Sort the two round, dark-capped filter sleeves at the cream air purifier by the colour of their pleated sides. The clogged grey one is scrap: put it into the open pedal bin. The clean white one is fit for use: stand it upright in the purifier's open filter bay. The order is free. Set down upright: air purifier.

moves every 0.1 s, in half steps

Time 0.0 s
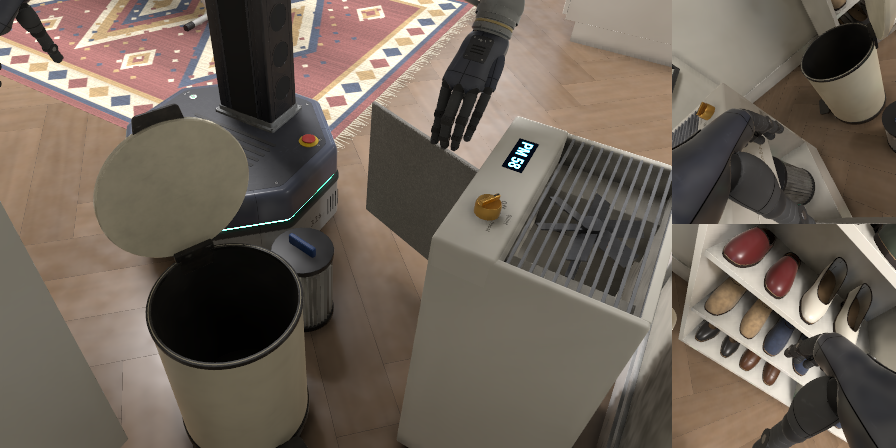C544 R383611452500600500447500415096t515488623i521606624m504606625r487607622l472604602e383574551 L549630448500600500553500585096t515512623i521394624m504394625r487393622l472396602e493567475

R501498502 L501498502
Lt500501499i500498499
Lt500508497i500491496m500495498r500498499
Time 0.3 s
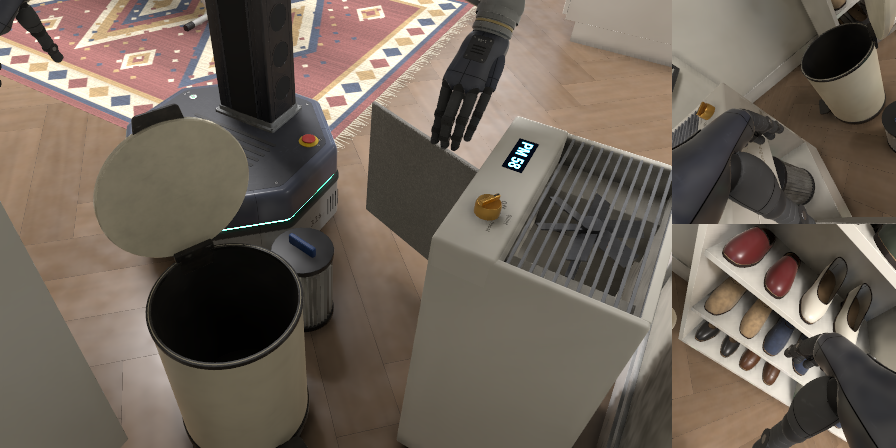C544 R383611452500600500447500415096t515488623i521606624m504606625r487607622l472604602e383574551 L549630448500600500553500585096t515512623i521394624m504394625r487393622l472396602e493567475

Lt499515492i500484491m500490494r500492495l499495497
R499500502 L498498501t501520487i500478485m500481487r500485490l499489492
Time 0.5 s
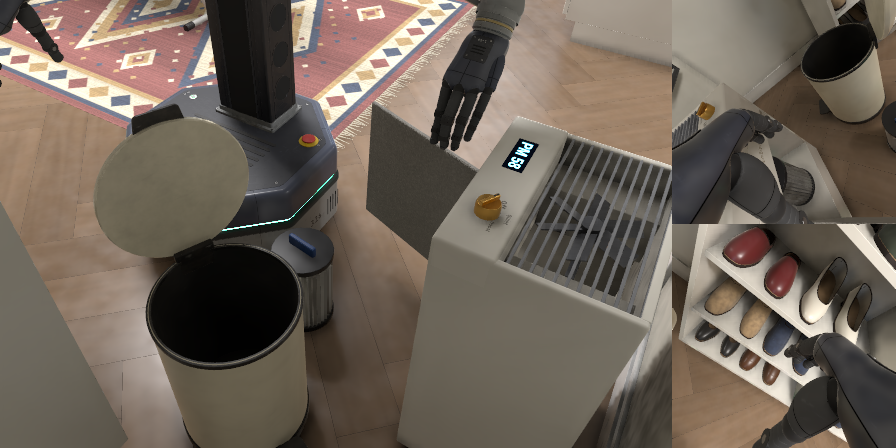C544 R383611452500600500447500415096t515488623i521606624m504606625r487607622l472604602e383574551 L549630448500600500553500585096t515519620i521389622m504389623r487391620l472395602e493567475

Lt502517486m500481486r500483488l498482484
Lt500510491i500490490m500487490l499487487
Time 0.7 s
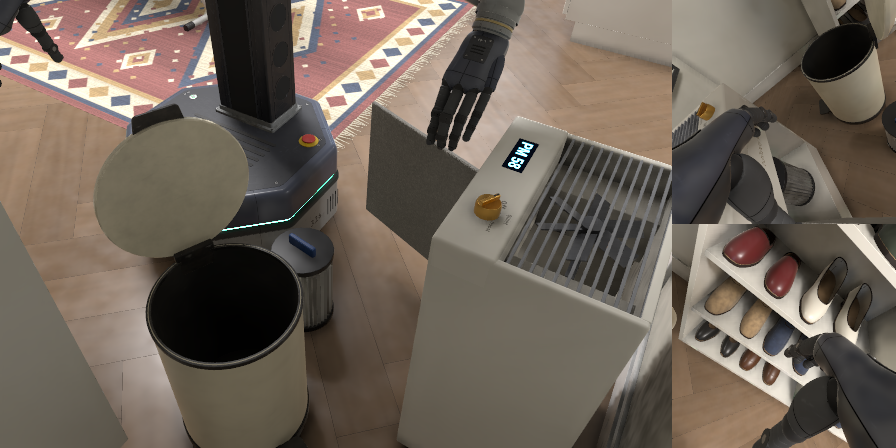C544 R383611452500600500447500415096t515488623i521606624m504606625r487607622l472604602e383574551 L549630448500600500553500585096t516531612i521375613m504376614r487379613l471385594e493567475

Lt499505494i500495494m500493494r500492494
Lt499501498r500494495l499496495
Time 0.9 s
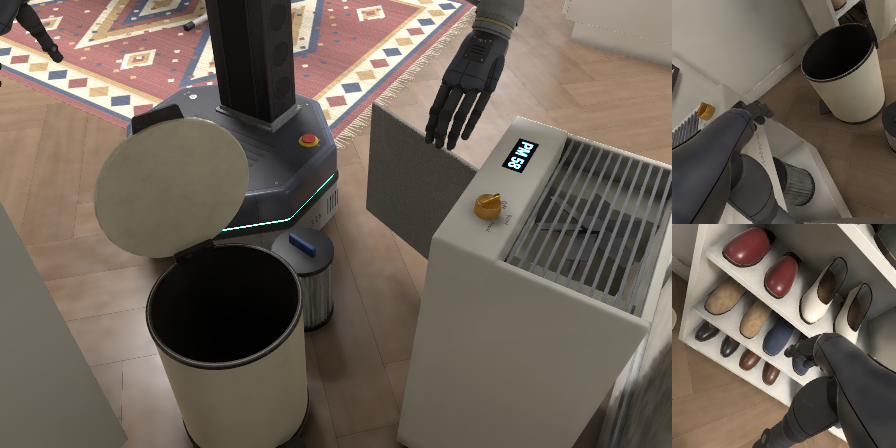C544 R383611452500600500447500415096t515488623i521606624m504606625r487607622l472604602e383574551 L549630448500600500553500585096t515536607i521371608m504371609r487374608l471379589e493567475

Lm500499499l499497496
L493496519498496499500
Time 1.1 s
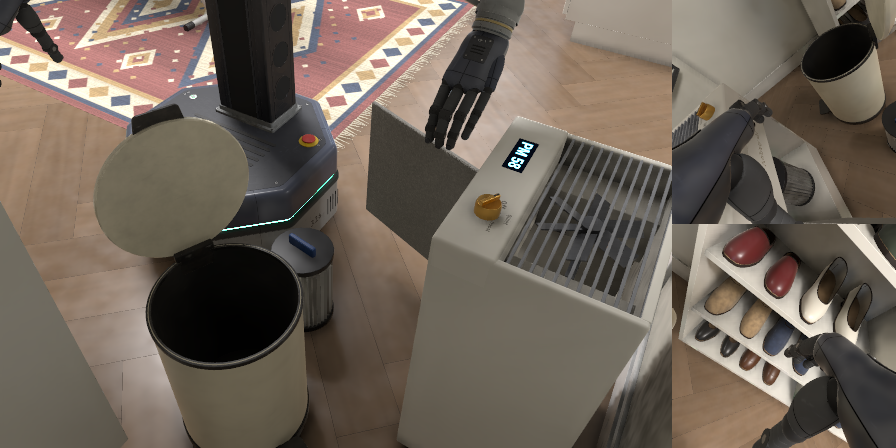C544 R383611452500600500447500415096t515488623i521606624m504606625r487607622l472604602e383574551 L549630448500600500553500585096t515536606i521370607m504369608r487370605l470378587e493567475

L481492545493488498500l499497496
L467488567489478497500
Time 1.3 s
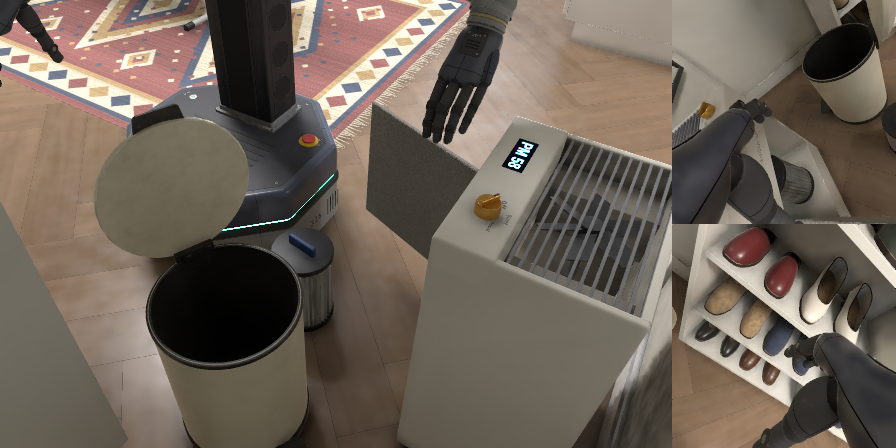C544 R383611452500600500447500415096t515488623i521606624m504606625r487607622l472604602e383574551 L547629452501600498550501587096t515536606i521370607m504370608r487369605l470378588e489569477

L460484582486472495500
L460480582486470495500
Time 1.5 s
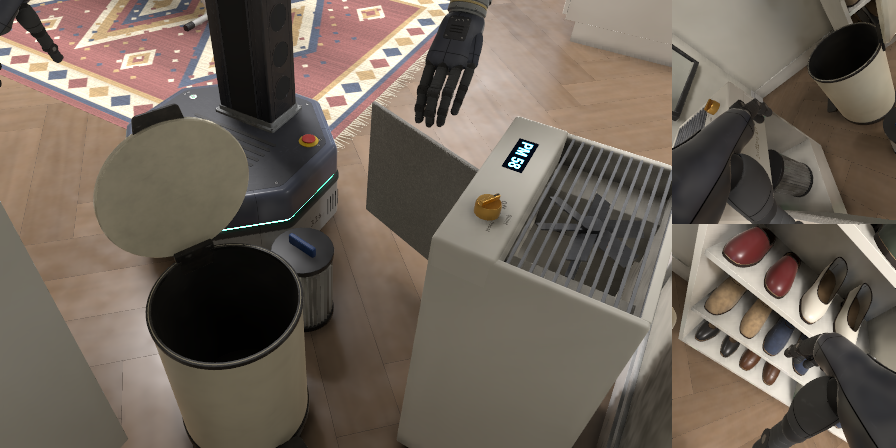C544 R383611452500600500447500415096t515488623i521606624m504606625r487607622l472604602e383574551 L543627461503600493540505591096t515536606i521370607m504370608r487369605l470377586e481572484

L462478573485468498500
L468478557484468500500
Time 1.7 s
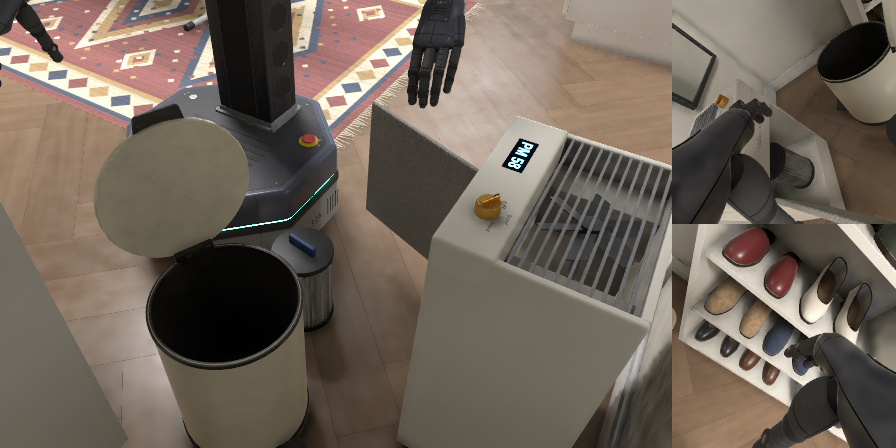C544 R383611452500600500447500415096t515488623i521606624m504606625r487607622l472604602e383574551 L538625469506599488529510595096t515536606i521370607m504370608r487369605l470377586e473574492

L474478542484468500500
L479476529484468502500
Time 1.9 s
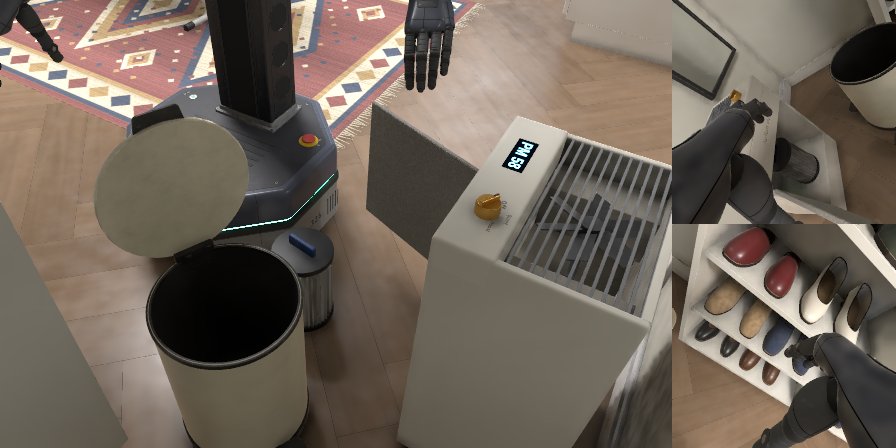C544 R383611452500600500447500415096t515488623i521606624m504606625r487607622l472604602e383574551 L536623473507598483517515597096t515536606i521370607m504370608r487369605l470377586e466574500

L483474513482468503500
L487476499480468503500
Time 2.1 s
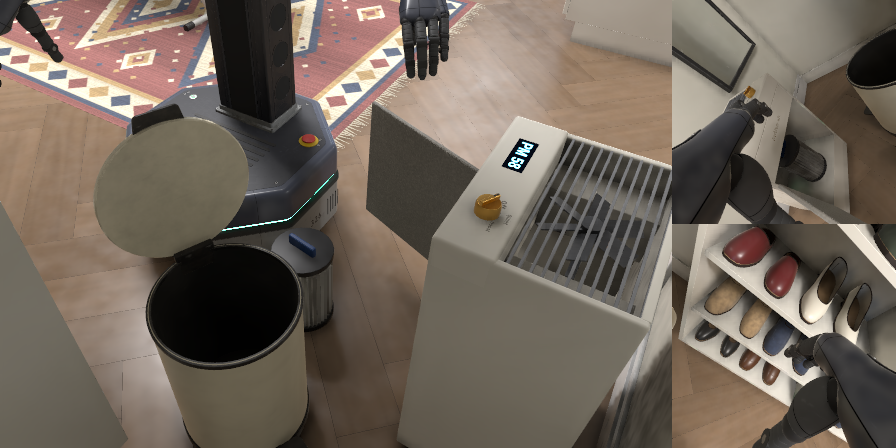C544 R383611452500600500447500415096t515488623i521606624m504606625r487607622l472604602e383574551 L534620474508598479508520598096t515536606i521370607m504370608r487369605l470377586e459573508

L490480488480470503500
L491486475482470503500
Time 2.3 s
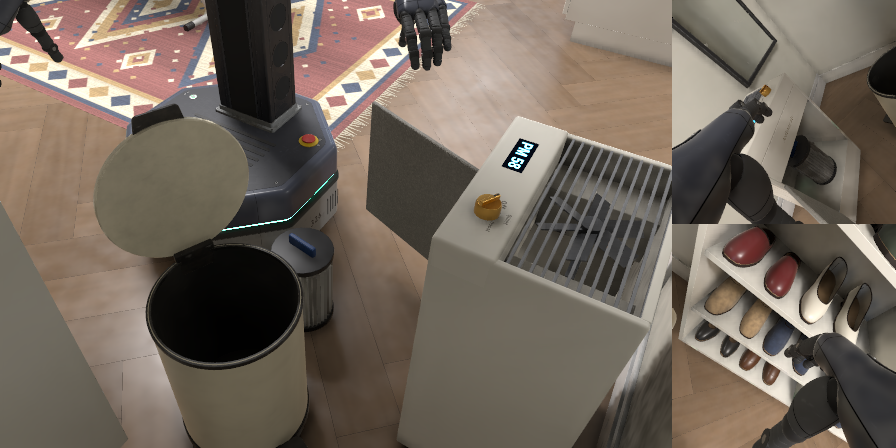C544 R383611452500600500447500415096t515488623i521606624m504606625r487607622l472604602e383574551 L533617473510595472493529596096t515536606i521370607m504370608r487369605l470377586e454571514

L490490465484468502500
L491494459485466500500
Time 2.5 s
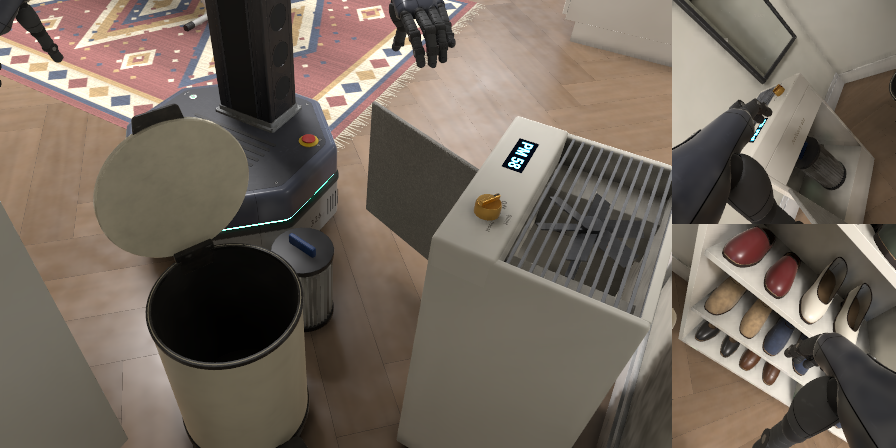C544 R383611452500600500447500415096t515488623i521606624m504606625r487607622l472604602e383574551 L532616469513594468481534592096t515536606i521370607m504370608r487369605l470377586e449569518

L489498453485466500500
L488504449487466499500
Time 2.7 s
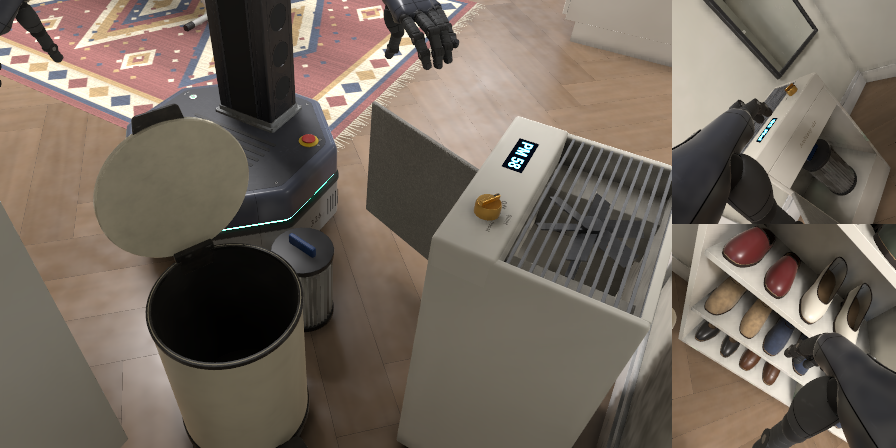C544 R383611452500600500447500415096t515488623i521606624m504606625r487607622l472604602e383574551 L531616463517592465469539587096t515536606i521370607m504370608r487369605l470377586e444566520

L487506445489466497500
L487508439491466496500
